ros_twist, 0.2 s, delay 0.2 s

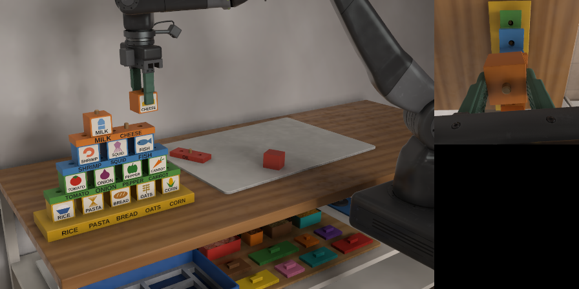R 500 480 268, 0 -1 -100, -100 -7 0, 43. Base. Camera -519 956 541, 78 -53 -33, -55 -83 1

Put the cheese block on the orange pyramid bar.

twist: {linear: {x: -0.008, y: 0.050, z: -0.031}, angular: {x: -0.01, y: -0.04, z: -0.06}}
gripper: {position: 0.033}
cmd_vel: {linear: {x: 0.000, y: 0.000}, angular: {z: 0.00}}
